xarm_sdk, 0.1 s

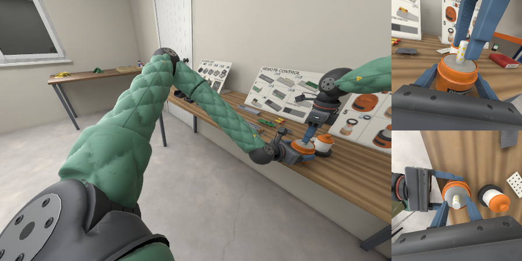R 754 34 106, 0 0 -100, 99 -14 0, 40. L 750 36 42, 84 -52 -16, -53 -85 0, 83. Base. Camera 129 62 425, 62 57 -54, 67 -74 -1
right.set_servo_cartesian([754.0, 33.8, 105.6, 179.8, -0.1, 82.1])
right.set_gripper_position(307)
left.set_servo_cartesian([750.5, 35.9, 42.2, 178.9, -80.5, -30.7])
left.set_gripper_position(643)
base.move(0.0, 0.0, 0.0)

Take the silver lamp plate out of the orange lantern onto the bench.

right.set_servo_cartesian([753.7, 34.5, 96.2, 179.8, -0.2, 82.3])
left.set_servo_cartesian([750.6, 36.1, 41.7, 178.6, -80.3, -30.5])
left.set_gripper_position(567)
base.move(0.0, 0.1, 0.0)
